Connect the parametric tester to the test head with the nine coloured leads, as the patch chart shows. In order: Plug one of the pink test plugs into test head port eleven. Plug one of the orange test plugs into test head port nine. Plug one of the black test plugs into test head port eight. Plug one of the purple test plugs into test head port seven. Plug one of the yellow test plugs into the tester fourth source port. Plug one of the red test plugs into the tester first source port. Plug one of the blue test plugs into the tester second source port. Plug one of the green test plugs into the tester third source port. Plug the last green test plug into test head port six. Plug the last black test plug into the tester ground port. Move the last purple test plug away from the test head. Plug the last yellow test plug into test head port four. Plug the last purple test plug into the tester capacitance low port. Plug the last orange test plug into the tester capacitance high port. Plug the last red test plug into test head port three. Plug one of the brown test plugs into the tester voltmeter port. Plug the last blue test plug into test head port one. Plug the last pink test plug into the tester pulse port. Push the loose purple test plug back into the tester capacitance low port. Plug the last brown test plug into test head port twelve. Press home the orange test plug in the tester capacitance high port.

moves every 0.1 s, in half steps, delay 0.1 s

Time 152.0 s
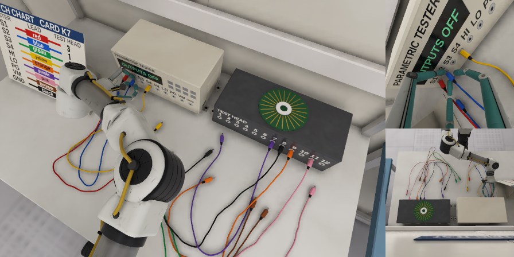C563 R440667383530562572476578443023t500481700i515509700m484509699e480592273

hold
R497498497500502500500
R493498496500506500500
R491500496500508500500
R491500496500510498500
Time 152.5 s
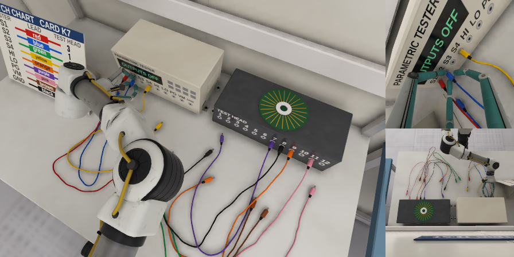C563 R440667383531562572475578443022t500482700i515509700m485509700e479592273

R491500496500510498500
R493498496500510498500
R493498496500510498500
R491498496502510500500
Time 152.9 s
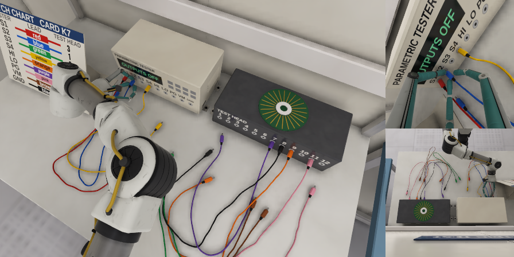C563 R439667382535562570473579444022t500482700i515509700m485508700e476592274

hold
R495500497t500503500i498498500m503498500
Rt500506500i496497500m505497500
R497502497i496497500m505497500
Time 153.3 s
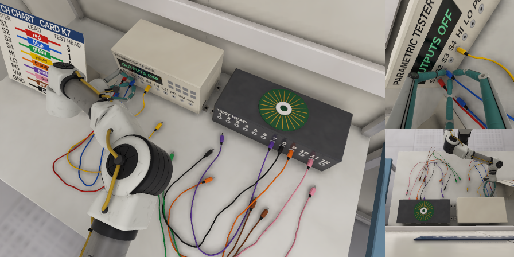C563 R438667382537562569470579446019t500484700i514508700m487507700e474593275

Rt500506500i496497500m505497500
R497500497t500503499i496498499m505498498
R497500497t500508497i490494496m511494496
Rt500510496i487493495m514493494
hold
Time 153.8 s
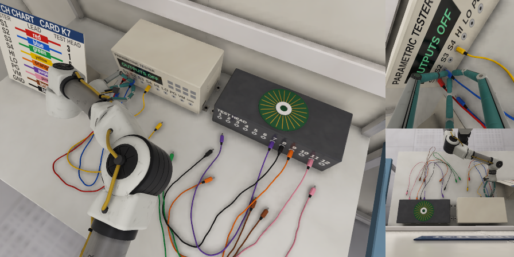C563 R438668382537561569470579446010t500490699i511506700m490505700e474593275

hold
R496498499t500511496i484492493m517492493
R496494499t500512496i483491493m518491493
R496492499
R498492500
R500494502
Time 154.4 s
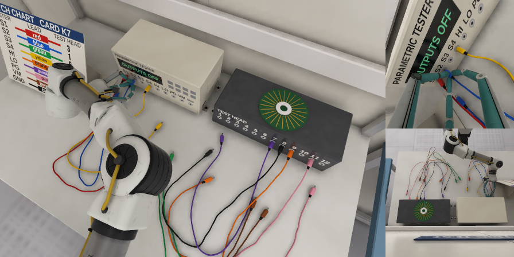C563 R438667382537561569470579446008t500492698i511505699m490504700e474593275

R501494504
R503494505
R503496507
hold
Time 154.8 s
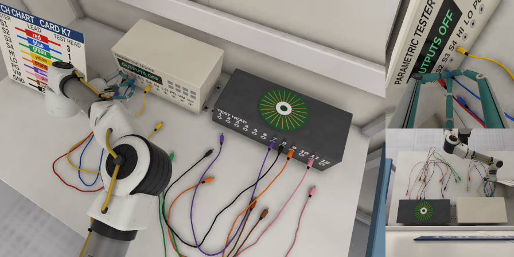C563 R438667382537562569470579446007t500494698i511505699m490505700e474592275

R503498505i482491492m518490492
hold
hold
R505498505t500512495i475489489m525486488
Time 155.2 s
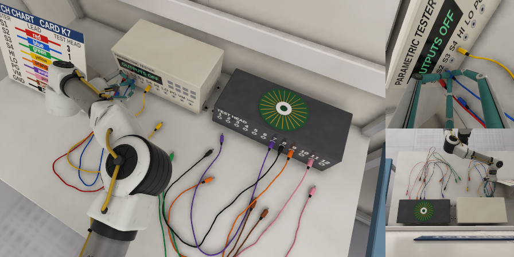C563 R438667382537562569470579446006t500495697i511505699m490505700e474593275

R506496508t500513495i473488488m527486487
R508496510
R509496512
R511496515
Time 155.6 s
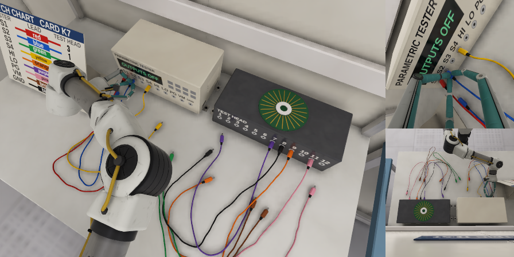C563 R439666383537562569470579446004t500497697i511505699m491505700e474593275

R513498515
R513498515t500508497i473488488
R511498515t500506498i474489489m526487488
R511500515500502498500
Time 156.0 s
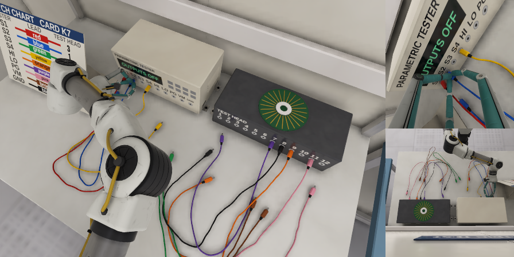C563 R439666384537562569470579446002t500500695i510505699m491505700e474593275

hold
Rt500504499i474490489m527488488
R510500510
Rt500502500i474491489m527489488
hold
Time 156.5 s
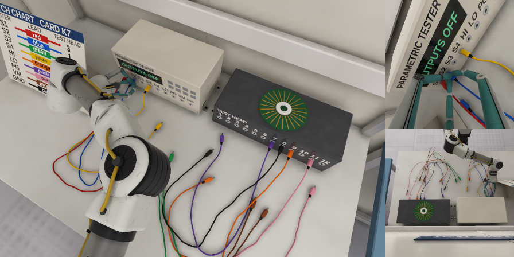C563 R439666384537562569470578446003t500501695i510506699m490505700e474593275

R508502508t500501500i487495495m514495495
R505504503t500500499i500499500m500499500
R504504499t500499500i501500500m499500500
R501506494t500498500i501501500m499500500
R498504491t500497501i502502500m500501500
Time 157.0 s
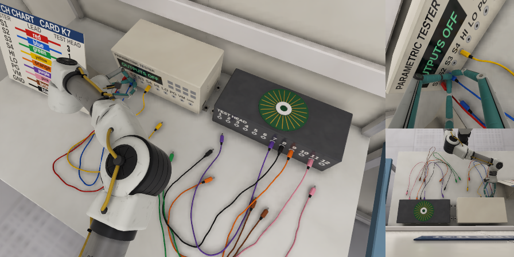C563 R440666384538562569470579446005t500500695i512505699m488505700e474593275

Rt500497501i502502500m499502500
Rt500489502i504503500m497504499
Rt500485503i502502500m497504499
Rt500484504i501501500m498504499
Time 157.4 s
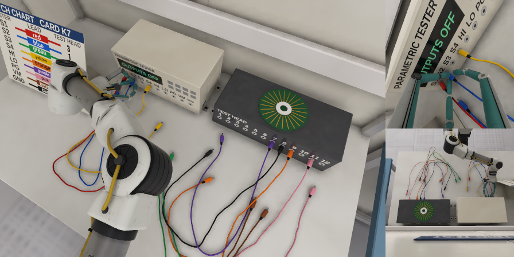C563 R440667384538562569470579446016t500491697i515508699m485508700e474593275

Rt500494502m500502500
Rt500500501m500501500
hold
R496498499
R495500497502500498500
